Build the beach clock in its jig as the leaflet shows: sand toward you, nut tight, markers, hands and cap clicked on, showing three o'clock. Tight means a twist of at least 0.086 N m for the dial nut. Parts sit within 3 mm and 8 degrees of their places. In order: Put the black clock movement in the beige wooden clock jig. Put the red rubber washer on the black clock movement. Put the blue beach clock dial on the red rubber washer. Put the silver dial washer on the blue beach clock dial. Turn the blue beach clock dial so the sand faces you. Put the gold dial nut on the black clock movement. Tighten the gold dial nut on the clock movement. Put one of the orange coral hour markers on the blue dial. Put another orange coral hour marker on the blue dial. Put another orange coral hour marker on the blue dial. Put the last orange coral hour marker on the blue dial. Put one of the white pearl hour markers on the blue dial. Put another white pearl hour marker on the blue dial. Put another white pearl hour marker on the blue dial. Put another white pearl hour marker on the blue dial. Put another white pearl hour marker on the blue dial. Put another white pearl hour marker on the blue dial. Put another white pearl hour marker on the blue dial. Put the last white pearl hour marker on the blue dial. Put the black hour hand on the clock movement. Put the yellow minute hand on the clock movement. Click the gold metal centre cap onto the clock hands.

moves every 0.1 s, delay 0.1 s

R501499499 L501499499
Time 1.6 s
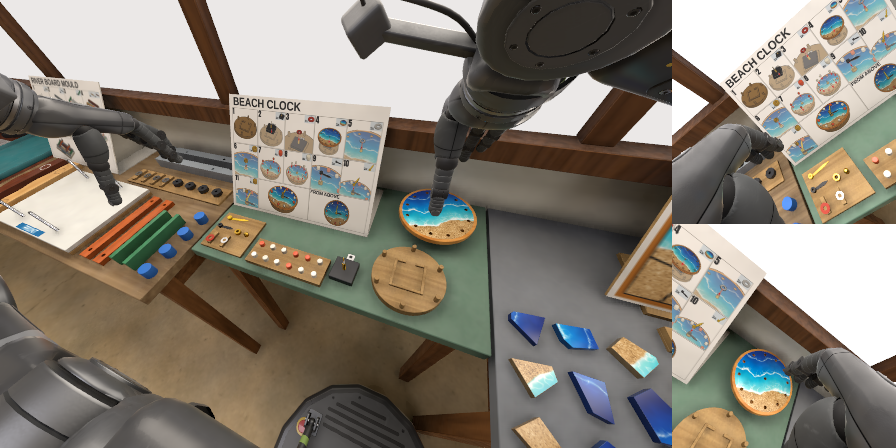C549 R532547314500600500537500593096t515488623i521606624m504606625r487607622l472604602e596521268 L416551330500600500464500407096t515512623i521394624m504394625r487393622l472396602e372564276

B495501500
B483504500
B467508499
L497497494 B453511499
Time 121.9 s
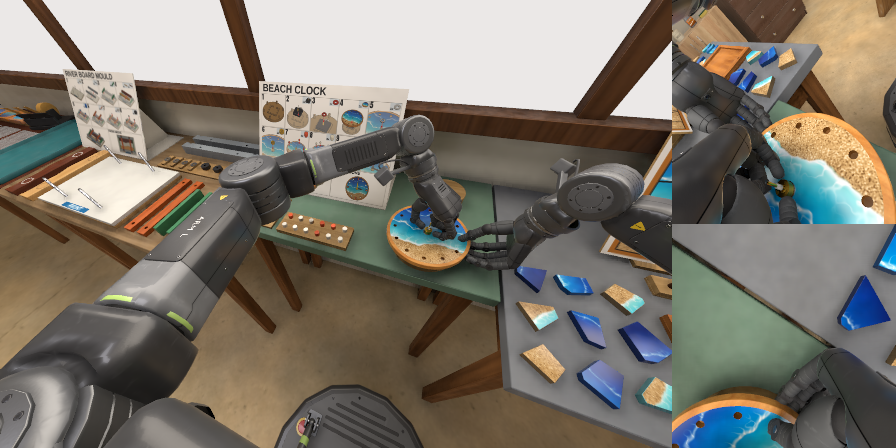C549 R566604327425555537550583476007t515536623i520558626m503558626r487561622l473555609e621563244 L547604335499600500417499556010t518471606i518436608m506457574r490460566l478461559e456559327

L499498499500475498500
hold
hold
Lt500495500i500505500
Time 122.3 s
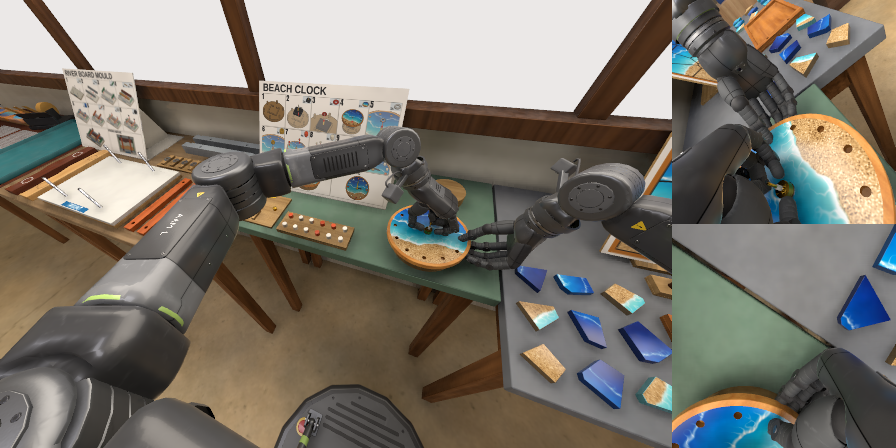C549 R566604327425555537550583476007t515536623i520558626m503558626r487561622l473555609e621563244 L547604335500600500407500536010t518471606i518436608m506457574r490460566l478461559e450558328

Rt502528487 L499499499500500500500
R499499499 Li500505500
Lt500502500i501505500
Lt500501499i500502499
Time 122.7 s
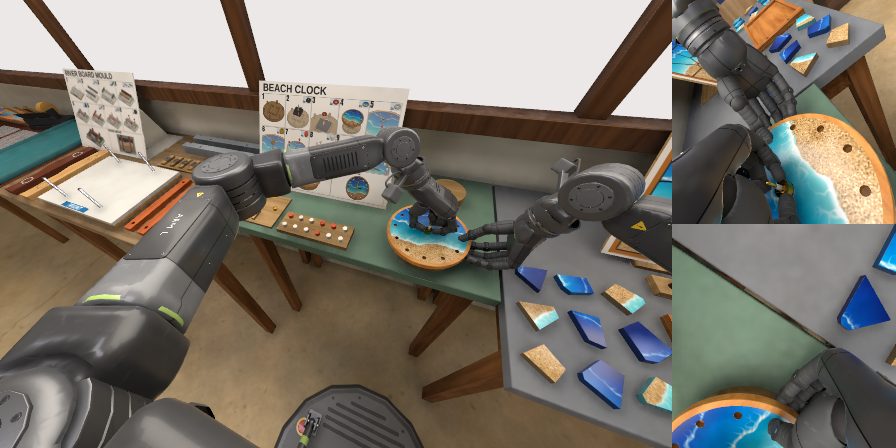C549 R566604327425555537550583476007t515536623i520558626m503558626r487561622l473555609e621563244 L547604335500600500407500536005t517468607i518440608m506457574r490460566l478461559e450558328

Lt501496497i501505497m500500498r500500498l501500499
Lt501491495i501507495m500500497r500500497l501500497
Lt501490496i502508496m500500497
Rt501527487m501489494 L499499499500506500500t501490496i502510495m500500497r500500497
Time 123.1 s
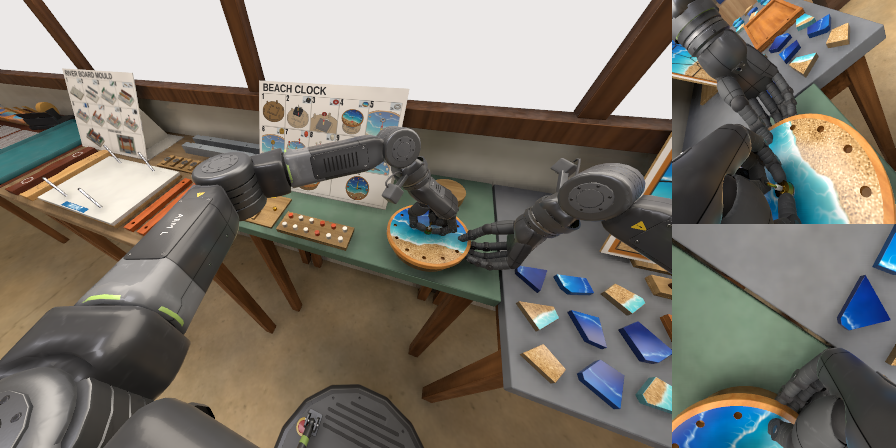C549 R566604327425555537550583476007t515536623i520558626m503558626r487561622l473555609e621563244 L547604335500600500407500536004t518467606i518441608m506457571r490460563l479461557e450558328

L499499499500516500500m500500497r500500497l501500498
L499499498500525500500m500500497l501499498
L499499498500528500500m500500497r500500497l500499498
L500500498500529500500m500500497l500500498
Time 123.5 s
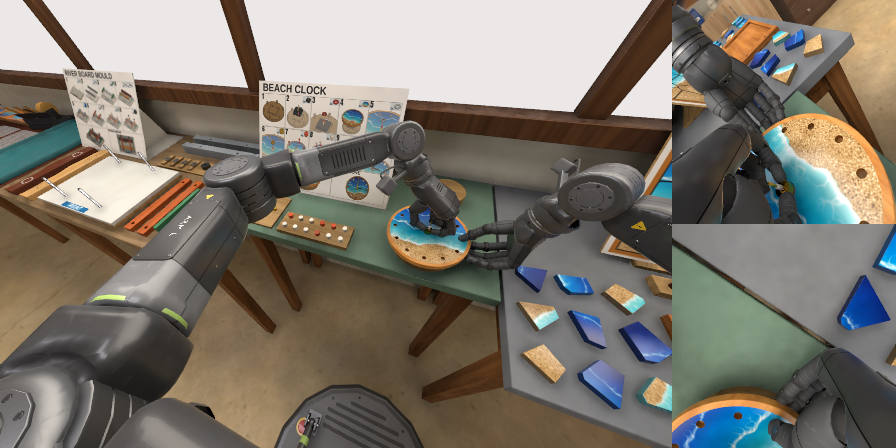C549 R566604327425555537550583476007t515536623i519558626m503558625r487561621l473555609e621563244 L547604335500600500421500561003t519467606i518441608m506457567r491460560l479460554e457560327

L500500498500528500500m500500497r499499497l500500498
L499499498500528500500e532495493
Rt500527488 L499499498500528500500t499491495m500499498l500499498
L499499498500523500500
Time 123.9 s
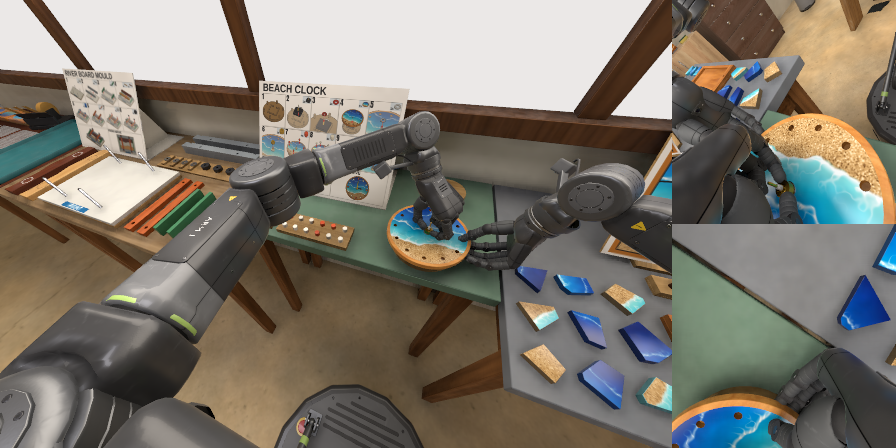C549 R566604327425555537550583476007t515536623i519558626m503558625r487561621l473555609e621563244 L547604335500600500450500586004t520467606i518441608m506456564r490459557l479460552e469559324

L499500498500513500500m500499498r500499499l500499499
hold
hold
Lt498493497i501508496r500499499
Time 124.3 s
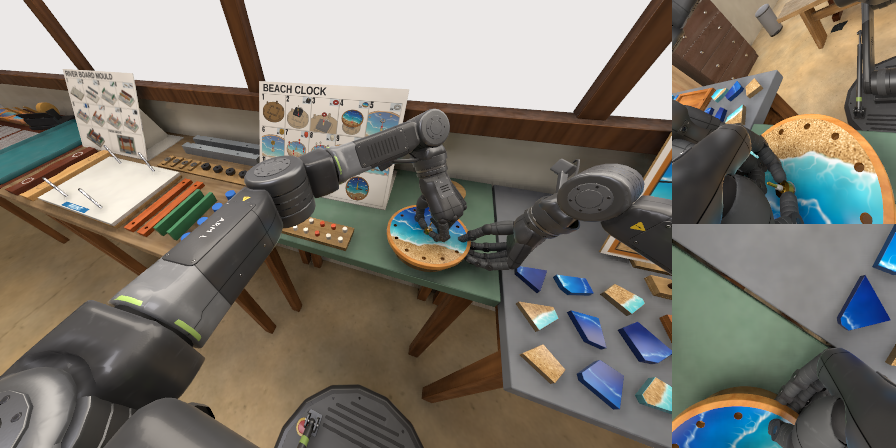C549 R566604327425555537550583476007t515536623i519558626m503558625r487561621l473555609e621564244 L547604335500600499460501592004t520468606i518441608m506455563r490458556l478459551e473558323

Lt499498499i500503499r499500500
Lt500501500i500499500r500501500
Lt500501500
Lt500502500i500498500
Lt500503500i500497500
Lt500503500
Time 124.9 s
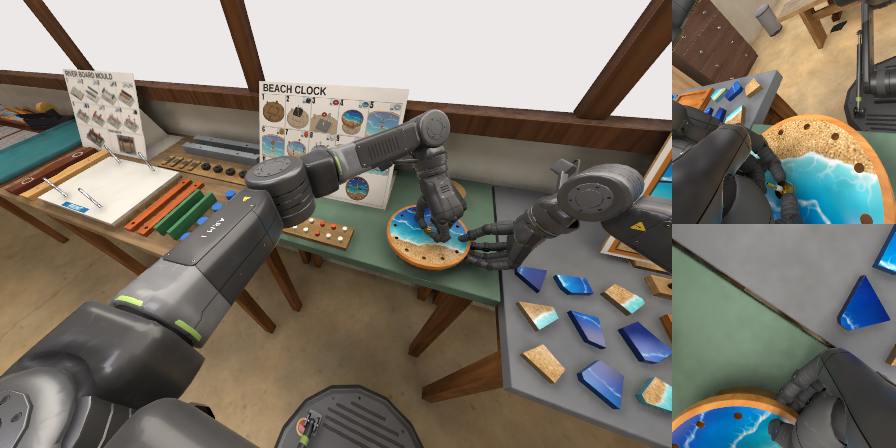C549 R566604327425555537550583476007t515536623i519558626m503558625r487561621l473555609e621564244 L547604334500600499460500592007t520469607i518439608m506455562r490459557l478459551e473558323

hold
Lt499500500i499498500m500501504r500500503l500501501
Rt499526489i500481491m502489494 Lt498499500m500502507r500501504l500502505
L499498500500496500500m500501509
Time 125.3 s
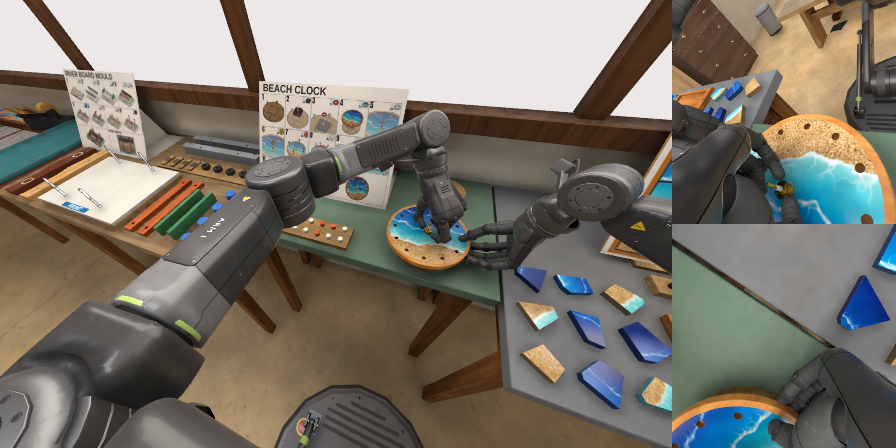C549 R566604327425555537550583476007t514536623i519558625m503558625r487561621l473555609e621563244 L547605334500600500460500592010t519471607i517436608m506457566r490459559l478460553e473558323

L499499501501478500500r500501506
Ri503480491 L498499501501458500500t499499500m500499504l501500502e454504512
L496499501500446500500r500499503l501500502
L497498500500447499500r500499502
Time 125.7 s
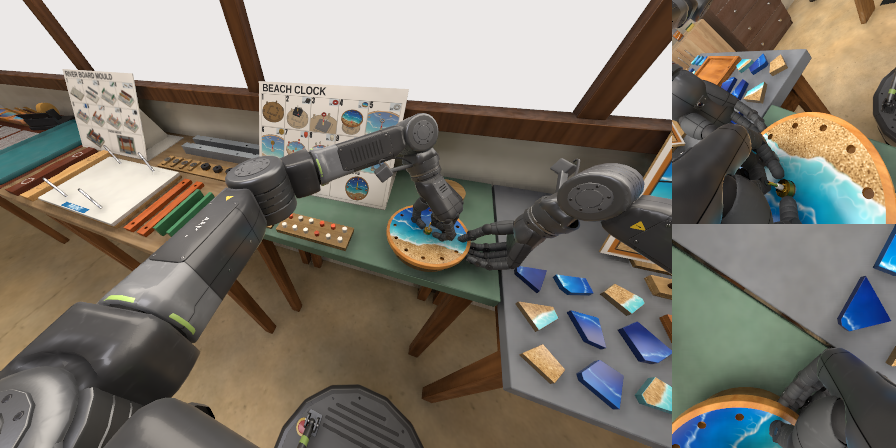C549 R566604327425555537550583476007t513536623i517557625m504558625r488560621l473555609e621563244 L547604335499600500423499564009t518470607i517435608m506457573r490460564l479461557e459559327

L499498499500464498500l500500502
hold
L499499499499497499500m500500501
Lt500498500i501504500l500500501e500498500
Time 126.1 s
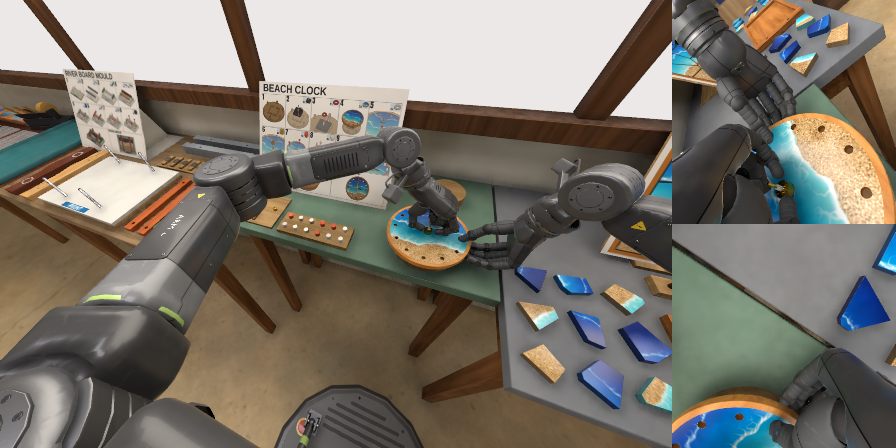C549 R566604328425555537550583476007t513535623i517557625m504558625r488560621l473555609e621563244 L547604335500600500407500536009t518470607i517435608m506456573r490459566l478461559e450559328

L499499499500500500500t500495500i501506500m500500501
hold
Lt500501499i501506499
Lt500499498i500503498
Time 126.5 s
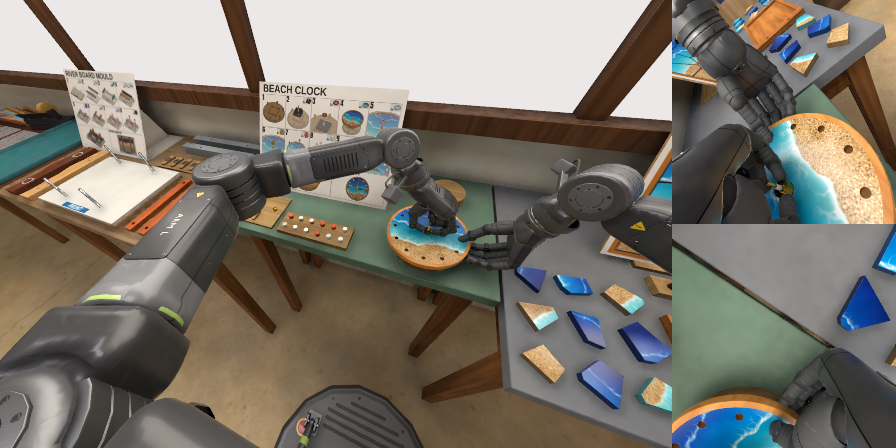C549 R566604328425555537550583476007t513535623i517557625m504558625r488560621l473555609e621564244 L547604335500600500407500536005t518469607i518440609m506457574r490459566l478461559e450558328

Lt501494496i501507496m500500498r500500498l501500498
Lt501488494i502510493m500500497r500500497
Lt501488494m500500497l501499497
Lt501487494i503512493m500500497r500500497
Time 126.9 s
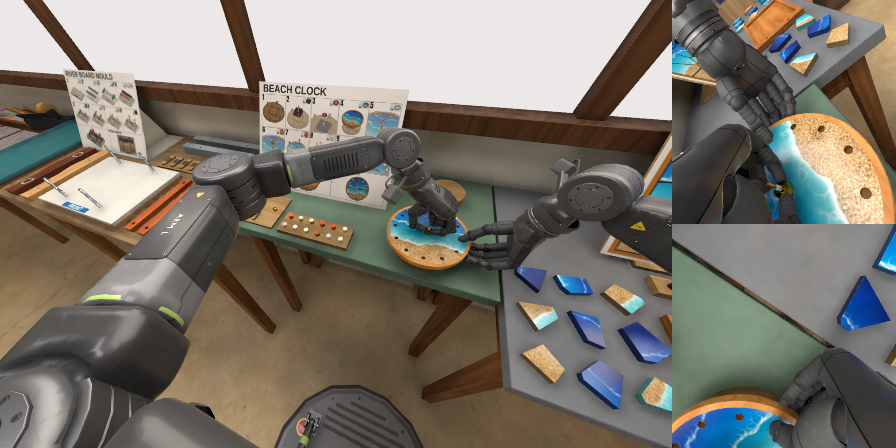C549 R566604328425555537550583476007t513535623i517557625m504558625r488560621l473555609e621564244 L547605335500600500407500536004t518468606i518441608m507456571r490459563l479461557e450558328

Lt500491496i501509495m500500497r500500497l501500498
Lt500493497i500508496m500500497l500500498
Lt500491496i499509495m500500497r500500497l500500498
L499499500500502500500t502490495i502511494m500500497l500500498
